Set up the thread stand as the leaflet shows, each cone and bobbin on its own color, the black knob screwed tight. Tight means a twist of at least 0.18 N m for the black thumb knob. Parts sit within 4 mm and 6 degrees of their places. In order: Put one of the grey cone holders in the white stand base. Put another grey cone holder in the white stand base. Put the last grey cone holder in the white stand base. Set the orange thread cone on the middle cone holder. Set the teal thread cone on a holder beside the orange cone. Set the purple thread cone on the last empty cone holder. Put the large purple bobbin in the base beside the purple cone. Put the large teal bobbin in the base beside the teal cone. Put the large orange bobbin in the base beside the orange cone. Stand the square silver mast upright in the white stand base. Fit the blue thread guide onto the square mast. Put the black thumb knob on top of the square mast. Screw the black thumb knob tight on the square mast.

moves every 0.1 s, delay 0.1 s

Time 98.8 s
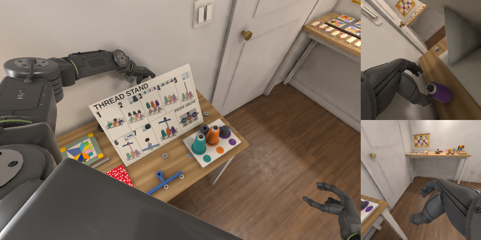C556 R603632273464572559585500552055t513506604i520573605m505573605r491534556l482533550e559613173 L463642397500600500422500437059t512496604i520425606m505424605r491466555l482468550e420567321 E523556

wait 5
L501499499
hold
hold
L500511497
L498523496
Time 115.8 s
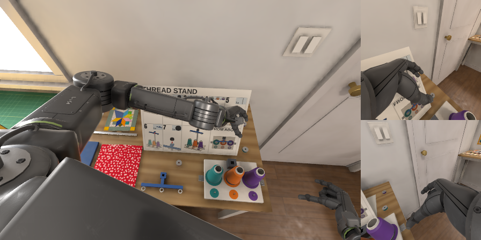C556 R602634279458569558583503556045t513499605i513577605m505537562r491534556l482533550e562616177 L556619323558578476462500408055t512495605i520427605m506427605r492466556l482467550e447580326 E523556

R492522560504488509500i500489500
R491523564503488506500t500504498i500495500
R489523566501490502500t500509500i500497500
R489523567499492498500t500504500i500495500
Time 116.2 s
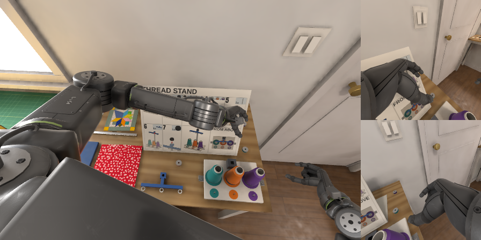C556 R599641297445563555575507566033t513507604i513567605m505537562r491534556l482533550e571620191 L556619323558578476462500408055t512495605i520427605m506427605r492466556l482467550e447580326 E523556

R488523568498494495500t500513500i501484498m500500498r500500498l501500499
R488524568497494493500t500502500i500499500m500499500r501500500l501500500
R488525568496494492500t500507499i500497499m500500499
R488525567496495491500t499498500i499509501m500500501r500500501l500500501
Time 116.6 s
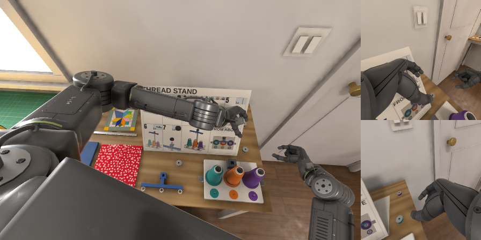C556 R597648315445567550571506571021t513514605i513559605m505536562r492534555l482533549e574623205 L556619323558578476462500408055t512495605i520427605m506427605r492466556l482467550e447580325 E523556

R488525567496495491500t500499500e510494565
R487525567496495491500e512489565
R488525566497495491500e517483564
R489524562497495492500e516478564
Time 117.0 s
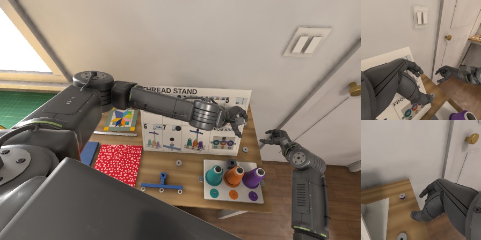C556 R593657338448574543566503575025t513513605i512566606m505536562r492534556l482533550e578621229 L556619322558578476462500408055t512495605i520427605m506427605r492466556l482467550e447580325 E523556

R490521554497496493500e514477558
R492517543498497494500e508478550
R495511529498498495500
R497506517
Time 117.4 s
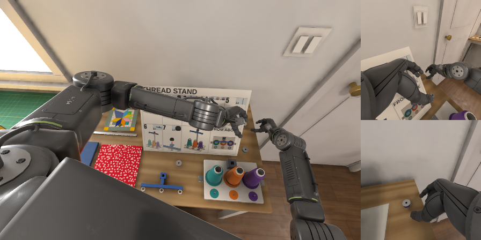C557 R590663351451578539563501577025t513513605i512566606m505536562r492534556l482533550e581616242 L556619322558578476462500408055t512495605i520427605m506427605r492466556l482467550e447580325 E523556

hold
R499501503
R499500501
hold
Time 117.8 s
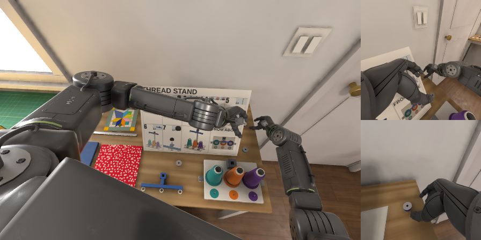C557 R590664354452579538563500578025t513513605i512566606m505536562r492534556l482533550e581613247 L556619322558578476462500408055t512495605i520427605m506427605r492466556l482467550e447580325 E523556

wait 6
R499499498
hold
hold
hold
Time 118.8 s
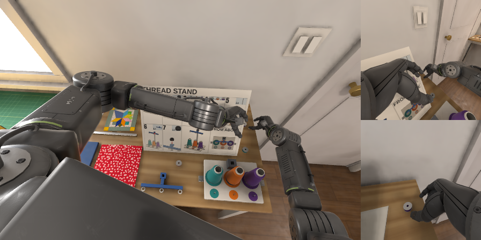C557 R590664355452579538563500578025t513513605i512566606m505536562r492534556l482533550e581614248 L556619322558578476461500408055t512495605i520427605m506427605r492466556l482467550e447580325 E523556

R499500499
R494507504
R489515509
R485520512
R485521512t500503500i500497500
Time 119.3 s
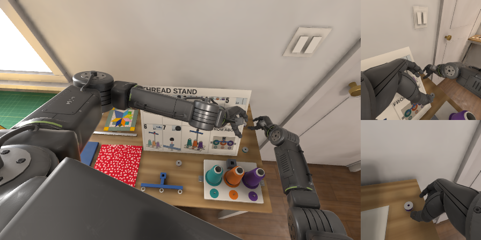C556 R588667356452579538563500578025t513513605i512566606m505536562r492534556l482533550e579612251 L556619322558578476462500408055t512495605i520427605m506427605r492466556l482467550e447580325 E523556

R486518510t500505499i501495499r500500499
R490513507t500502500i500497500r500499500
R493508504t500504500i500496500r500500499
R497503501t500499500i500501500r500500501
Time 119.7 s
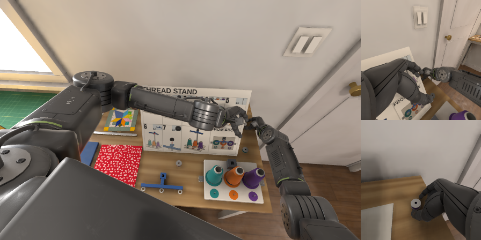C557 R584672359452579538563500578020t513517604i513562605m505536562r492534555l482533550e577610256 L556619322558578476462500408055t512495605i520427605m506427605r492466556l482467550e447580325 E523556

hold
Rt500502500i500497500
Rt499504500
hold
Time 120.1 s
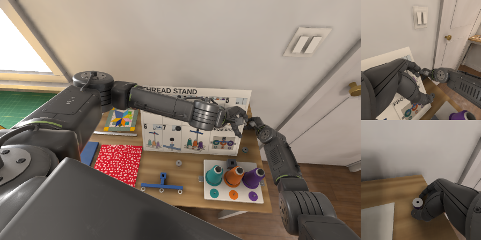C557 R584673360452579538563500578019t513518604i513562605m505536562r492534556l482533550e576609257 L556619322558578476462500408055t512495605i520427605m506427605r492466556l482467550e447580325 E523556

Rt499504500i500495500r500500499
Rt500504500i500495500
Ri500494500
Rt499504500i500494500
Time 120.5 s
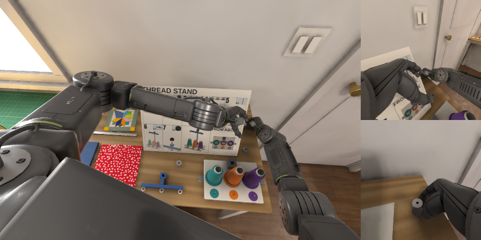C557 R584673360452579539563500578013t513522604i513557606m505536562r492534555l482533550e576609257 L556619322558578476462500408055t512495605i520427605m506427605r492466556l482467550e447580325 E523556

Rt499501500i500496499
Rt500506499i501492498m500500498r500500499l500500498
Rt500506498m500500497r500500497
Rt500508498i501492498l501500498
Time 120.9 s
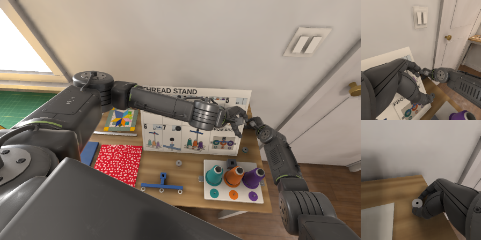C557 R584673360452579539563500578011t513522605i513555606m505537561r492534555l482533549e576609257 L556619322558578476462500408055t512495605i520427605m506427605r492466556l482467550e447580325 E523556

Rm500500497l501500498
Rt500507498m500500497r500500498
Rr500500498l500500498
Rm500500498r500500498
Rm500500498r500501498l500501498
Rt500508499
R499497499t500507499
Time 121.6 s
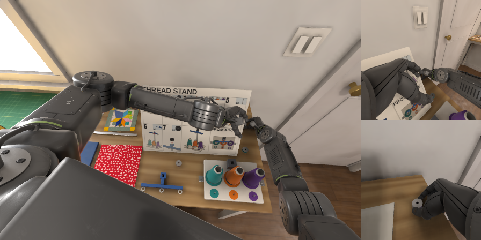C557 R584673360452579539563500578011t513523604i513555606m505537556r492534550l482533546e576609257 L556619322558578476461500408055t512495605i520427605m506427605r492466556l482467550e447580325 E523556

R498490499r500501499l500501499
R499481498t500506499i501493499
R500472493501501501500t500505499i500495499m500500501r500501500
R502466484503501501500l500500501
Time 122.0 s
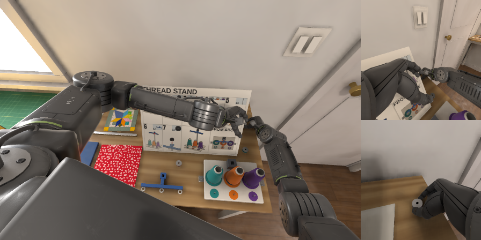C557 R584671360452579538563500578011t513523605i513555606m505537555r492535549l482534544e576610256 L556619322558578476461500408055t512495605i520427605m506427605r492466556l482467550e447580325 E523556

R504464468505503502500r500500501e513522450
R506465451508504503500m500500501e515524434
R507469437510504504500
R507471430511504505500
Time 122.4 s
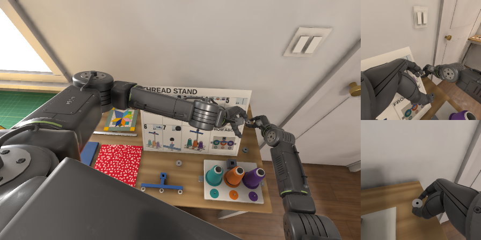C557 R585661353453577543565498576011t513522605i512555606m505536556r492535550l482534545e579616243 L556619322558578476461500408055t512495605i520427605m506427605r492466556l482467550e447580325 E523556

R507475426510505505500t500507498i501493498
R507477426509505504500t500508498m500501500
R508481425507505503500i501492498m500501499r499500499
R508483425506505503500t500508498l500500499
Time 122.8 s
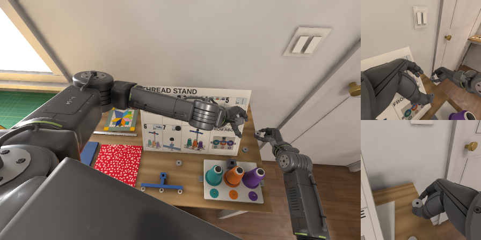C556 R588653333452570553569493572011t513523604i512555605m505537557r492535550l482534545e580621218 L556619322558578476461500408055t512495605i520427605m506427605r492466556l482467550e447580325 E523556

R509485424504505502500m500500499
R509487424503506502500
R507490424501506501500
R504493424499507501500
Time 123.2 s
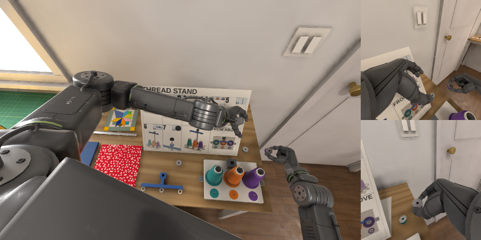C556 R591648310454566559573491567011t513523604i512555606m506537555r491535549l482534545e579619195 L556619323558578476461500408055t512495605i520427605m506427605r492466556l482467550e447580325 E523556

R497498428497507500500
R488504435495507499500
R476511447492507498500
R464519459490508498500
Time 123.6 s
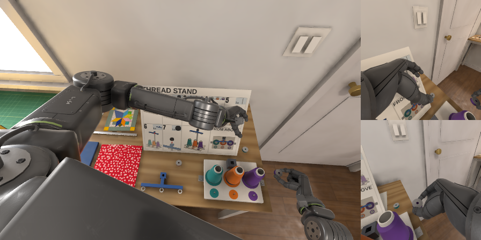C556 R591647289458567561578493562011t513523604i512555606m506537555r491535549l482534544e573612175 L556619323558578476461500408055t512495605i520427605m506427605r492466556l482467550e447580326 E523556

R457526471488507498500e431500490
R455531480488507498500t499507499e438501498
R463532488489505498500t499505499i501494499e458501502
R473529492492504498500m500500501r500500501l501500501e477501503
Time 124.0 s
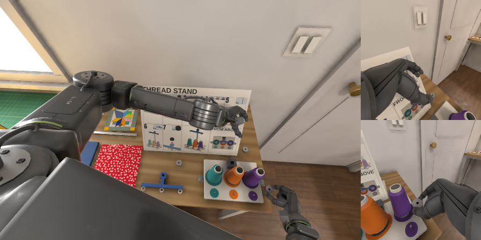C556 R580654278464575556583497556011t513523604i512555606m506537555r491535549l482534544e554611170 L556619323558578476461500408055t512495605i520427605m506427605r492466556l482467550e447580326 E523556

R484521496t500506499e492501502
R492513497m500500502e501500500
R496507498e505500499
Re507500499
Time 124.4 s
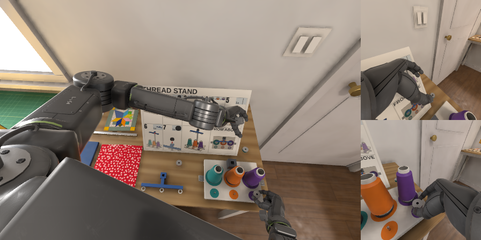C556 R574662276467579552585500553011t512523605i513555606m506537556r491535550l482534545e548611170 L556619323558578476461500408055t512495605i520427605m506427605r492466556l482467550e447580326 E523556

hold
Re509500499
hold
Re510499498
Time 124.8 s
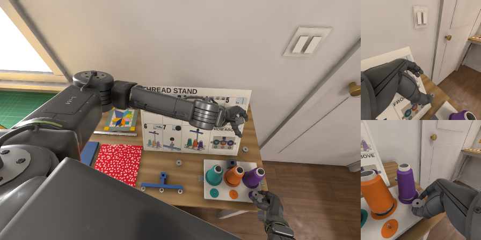C556 R573663276467579552585500553011t512523605i513555606m506537557r491535550l482534545e550611170 L556619323558578476462500408055t512495605i520427605m506427605r492466556l482467550e447580326 E523556

hold
hold
hold
Rt502506499r500500501
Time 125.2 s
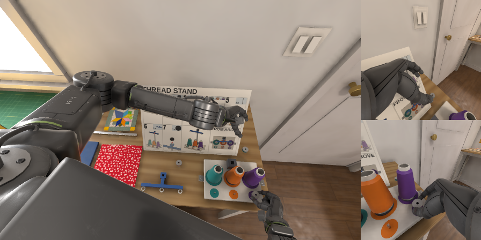C556 R573663276467579552585500553011t512523605i513555606m506537557r491535550l482534545e552611169 L556619323558578476462500408055t512495605i520427605m506427605r492466556l482467550e447580326 E523556

hold
hold
R501501500
R502503501500500501500
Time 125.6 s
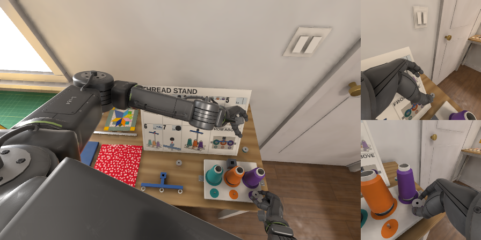C556 R573663276467579552585500553011t514523605i513555606m506537557r491535551l482534546e553611169 L556619323558578476462500408055t512495605i520427605m506427605r492466556l482467550e447580326 E523556

R503504501500500502500
R502505501t499506498
R501506500
R500507499
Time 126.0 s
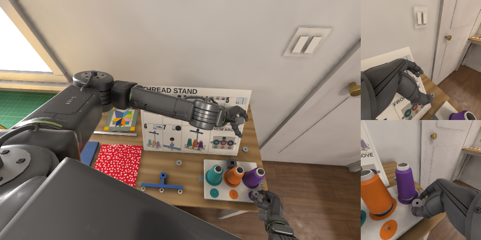C556 R574664277466579552585501553011t514523605i513555606m506537557r491535551l482534546e554611170 L556619323558578476461500408055t512495605i520427605m506427605r492466556l482467550e447580326 E523556

R500507499
R500507499
R500506499
R500506499
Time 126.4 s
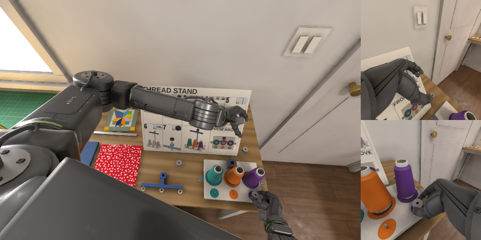C556 R574666277466578552585501553011t513523604i513555606m506537557r491535551l482534546e554612170 L556619323558578476461500408055t512495605i520427605m506427605r492466556l482467550e447580326 E523556

R499507499
R499507499
R499506500
hold
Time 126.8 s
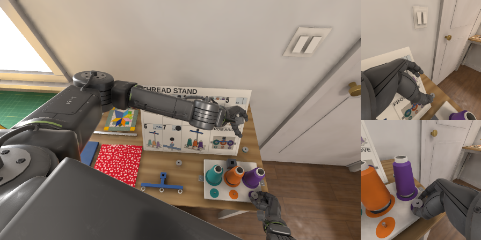C556 R574668277466578552584501553011t513523604i513555606m506537557r491535551l482534546e554612171 L556619323558578476462500408055t512495605i520427605m506427605r492466556l482467550e447580326 E523556

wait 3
R500500499
Rt500504499i500496499
Rt500501500i500499500
Rt500499500i500501500
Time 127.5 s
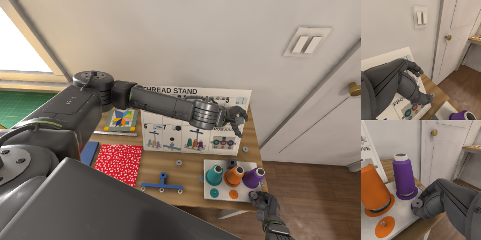C556 R574669277466578552585501553011t513522604i513555606m506537557r491535551l482534546e554612171 L556619323558578476462500408055t512495605i520427605m506427605r492466556l482467550e447580326 E523556

Rt500499500i500502500
Rt500498500i500503500
Rt500498500i500504500
Rt500493500i500510500m500500501r500500501l500500501
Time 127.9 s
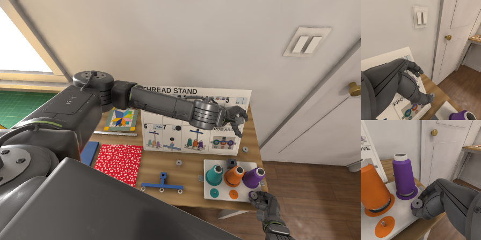C556 R574669277466578552585501553014t513520605i513557606m506537557r491535551l482534546e554612171 L556619323558578476461500408055t512495605i520427605m506427605r492466556l482467550e447580326 E523556

Rt500491500i500512499m500500502r500500502
Rt500493500i499511499m500500504l500500502
Rt500497500i499507499
Ri499500500m500500503r500500502
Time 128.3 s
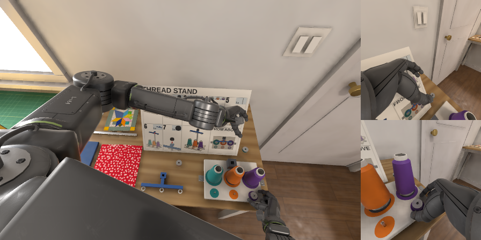C556 R574669277466578552585501553028t513513605i513569605m506537560r491535553l482534547e554612171 L556619323558578476462500408055t512495605i520427605m506427605r492466556l482467550e447580326 E523556

Ri500497501l500500501
Rt500503500r500499502l500499502
Rt501508499i501493500m500500498r500499500l501499501
Rm500500497r500500498l501500499
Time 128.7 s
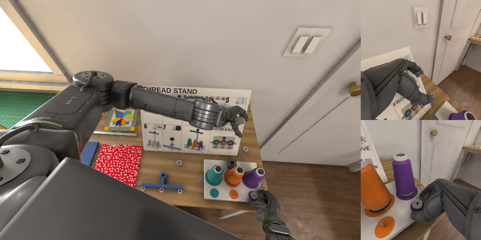C556 R574669277466578552585501553026t513514605i513568606m506537562r491534555l482534549e554612171 L556619323558578476461500408055t512495605i520427605m506427605r492466556l482467550e447580326 E523556

Rt500498500i500499500m500500501r500500501l501499501
Rl500500501
Rr500500502
Rr500500501l500500501
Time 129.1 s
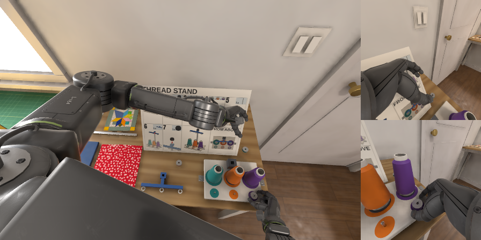C556 R574669277466578552585501553024t513515604i513564606m506537562r491534555l482533550e554612171 L556619323558578476462500408055t512495605i520427605m506427605r492466556l482467550e447580326 E523556

Ri500502500
hold
R500501500i499502499
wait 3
R504490493
R508480488500499500500i500501501
R513473487500498499500i500500501
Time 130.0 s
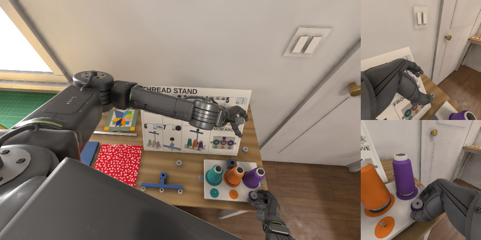C556 R575669277466578552584501553026t513513604i512566605m506537563r492534556l482533550e554612171 L556619323558578476461500408055t512495605i520427605m506427605r492466556l482467550e447580326 E523556

R518472493500495497500
R526474509500491494500
R534477525500487490500
R539480540501483488500
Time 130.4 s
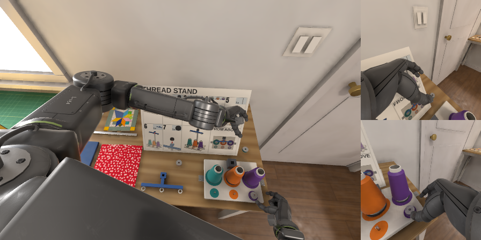C556 R580661274466579550582500557026t513513604i512566606m506537563r492534556l482533550e562609167 L556619323558578476461500408055t512495605i520427605m506427605r492466556l482467550e447580326 E523556

R540483548501481486500e581497540
R536484554500480486500
R529485557500480487500
R515486559499481490500
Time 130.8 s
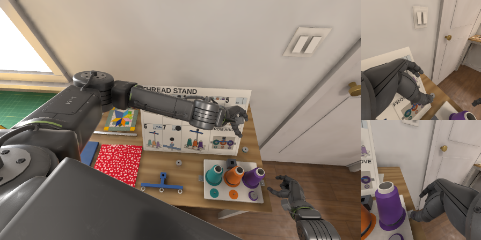C556 R591656287467583545570489571026t513513604i512566606m506537563r492534556l482533550e584609177 L556619323558578476462500408055t512495605i520427605m506427605r492466556l482467550e447580326 E523556

R500488560499483494500
R485495560497485500500
R474503560496486506500
R468515556495488511500
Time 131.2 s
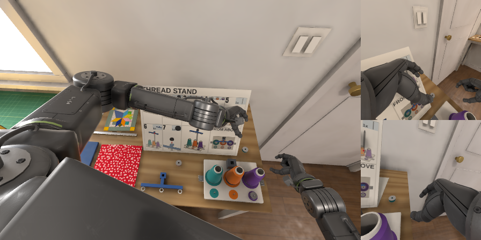C556 R593653305466586537554485583026t513513604i512566606m506537563r492534556l482533550e599608195 L556619323558578476462500408055t512495605i520427605m506427605r492466556l482467550e447580325 E523556

R467524550494490514500
R473531537495493512500
R480532525496495509500
R487526514498497505500
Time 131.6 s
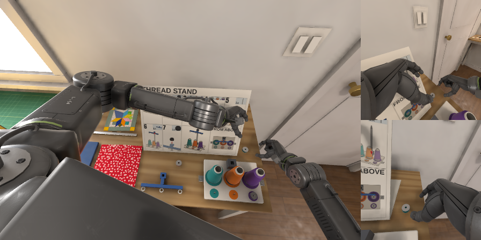C557 R584660321451583527545497589026t513513604i512566606m506537563r492534556l482533550e600610216 L556619322558578476462500408055t512495605i520427605m506427605r492466556l482467550e447580325 E523556

R492517507
R495509503500499501500
hold
hold
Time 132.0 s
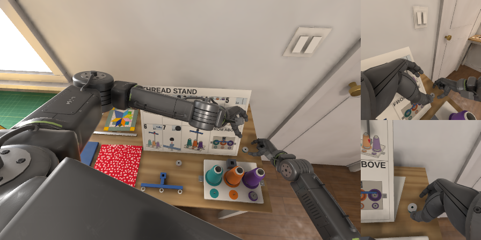C556 R581666324448582525543500590026t513513604i512566606m506537563r492534556l482533550e599611220 L556619322558578476462500408055t512495605i520427605m506427605r492466556l482467550e447580325 E523556

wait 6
R499499499
hold
hold
R495508501
R492517503t500503500i501496500
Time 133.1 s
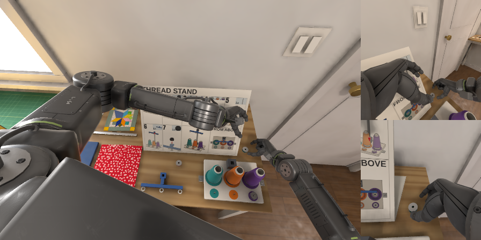C556 R581666324448582525543500590026t513513604i512566606m506537563r492534556l482533550e599611220 L556619322558578476462500408055t512495605i520427605m506427605r492466556l482467550e447580325 E523556

R490522504t500504499i501495499m500500499r500500499l500500499
R490520504t500502500i500497500m499500500l501500500
Rt500503500i500496500m500500499l500500499
R496506501t500506499i500494499m500500497r500500498l500500498
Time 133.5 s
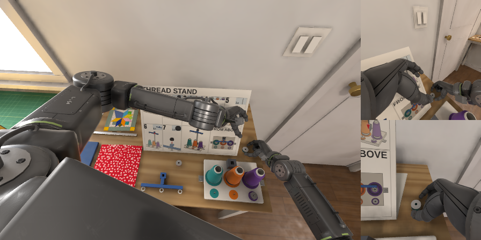C556 R579672325448582525543500590021t513516604i513562605m505537562r492534555l482533550e597613222 L556619322558578476462500408055t512495605i520427605m506427605r492466556l482467550e447580325 E523556

Rt499500500i500501500m500499500r500500501l500500501
Rt500501500i500498500m500500501r500500501l500500501
Rt499503501i499497501
hold
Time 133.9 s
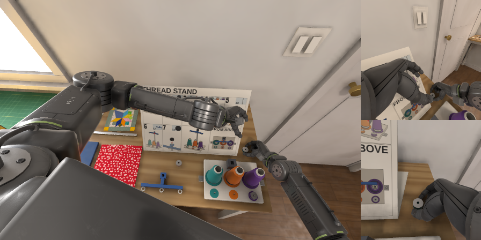C556 R578673326448582525543500590017t513519604i513560605m505536562r492534555l482533550e596613223 L556619322558578476461500408055t512495605i520427605m506427605r492466556l482467550e447580325 E523556

Ri500494500
Rt500505500i501492500
Rt500506500i501492500
Rt499502499i500496499
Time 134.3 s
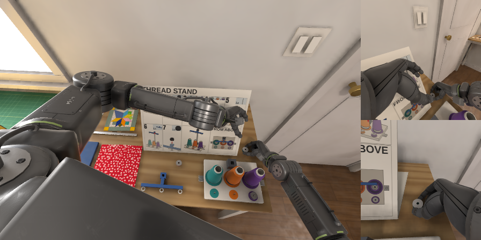C556 R578673326448582525543500590012t513522605i513555606m505537562r492534556l482533550e596613223 L556619323558578476462500408055t512495605i520427605m506427605r492466556l482467550e447580325 E523556

Rt500507498i501493497m500500499r500500499l500500499
Rt500508498i501492497m500500497r500500497l501500498
Rt500509498i501491498
Rm500500497l501500498
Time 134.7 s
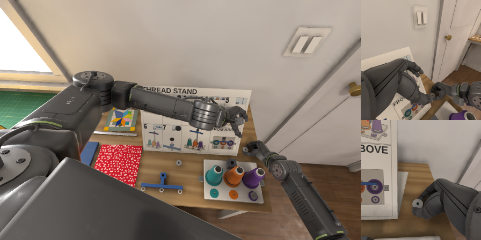C556 R578673326448582525543500590011t513522605i513554605m505537561r492534554l482533549e596613223 L556619323558578476462500408055t512495605i520427605m506427605r492466556l482467550e447580325 E523556

Rm500500497r500500498l500500498
hold
hold
R499491499m500500497r500500498l500501498
R499480499
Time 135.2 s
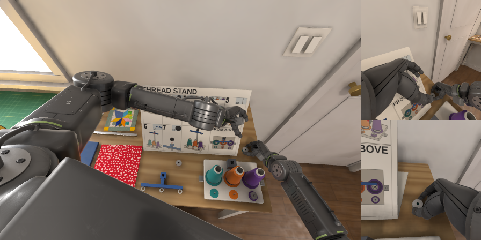C556 R578673326448582525543500590011t513522605i513553606m505537557r492534551l482533546e596613223 L556619323558578476461500408055t512495605i520427605m506427605r492466556l482467550e447580325 E523556

R499464497501500501500t500508498i501493498r500501498
R499451492502501501500t500506499i500494498m500500501
R497442481505502503500i501494498r500501500
R496437469507504504500l500500501
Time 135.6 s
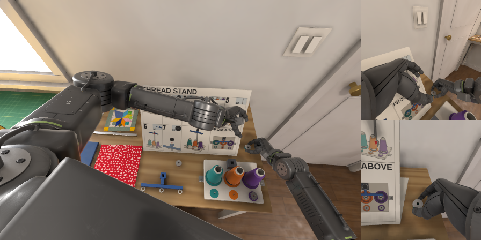C557 R578661324448581527544499590011t513522605i513554606m506537556r492535550l482534545e598612217 L556619322558578476461500408055t512495605i520427605m506427605r492466556l482467550e447580325 E523556

R494437458510505506500t501507499m500500501r500500501
R493439450512506507500
R489446443513506507500t501509498i501493498
R484454439512506507500t501509498i501492498m500500499r500500499l501500499
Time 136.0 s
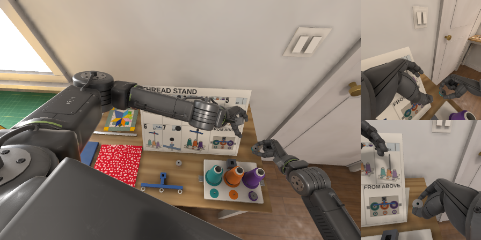C556 R577644313445575537549493587011t513522605i513554606m506537557r492535551l482534546e600610205 L556619322558578476461500408055t512495605i520427605m506427605r492466556l482467550e447580325 E523556

R476469435510506506500
R469485433508506505500i501491498
R463502433506505503500m500500499r500501499
R459516436503505502500
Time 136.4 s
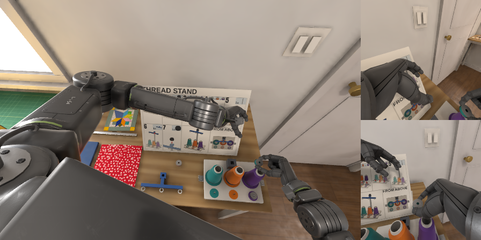C556 R570635295444568548555487583011t513522605i513554606m506537556r492535550l482534545e594607183 L556619323558578476461500408055t512495605i520427605m506427605r492466556l482467550e447580326 E523556

R455527442500504500500
R451534451496504499500
R448537467492503497500
R446538483488502495500t501506498i501493498
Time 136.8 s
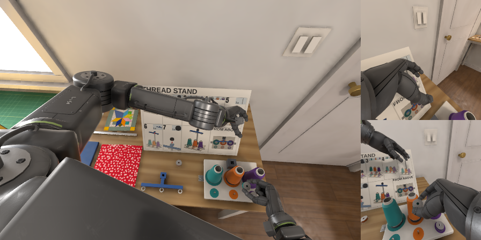C556 R555644277446568550559488580011t513522605i513554606m506537555r492535549l482534545e570604163 L556619323558578476461500408055t512495605i520427605m506427605r492466556l482467550e447580326 E523556

R448539500484501494500i501494498m500500501r500500501
R452538512483500493500r500499501l500500501e444525525
R463536514486499494500m500500502e463523528
R475531511490499496500e483517523
